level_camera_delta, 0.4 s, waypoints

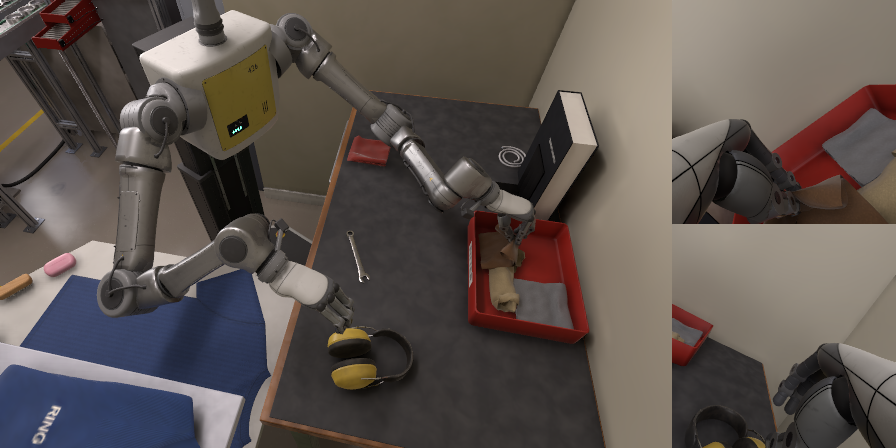R -6 702 333, 39 91 -17, 77 -42 -48, 28, tips 15 28 135, 25 72 136, 7 72 136, -11 74 131. L 465 818 600, 31 94 -14, -91 34 25, 0, tips 17 -40 136, 26 -53 135, 7 -54 137, -11 -51 132. Base. Camera 1820, -1 78 62, 100 1 0

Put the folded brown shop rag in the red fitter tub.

R500500501501501500501t500500500i500500500m500500500 L515506497500500500500t502483495i497508497m500506497 B500500500
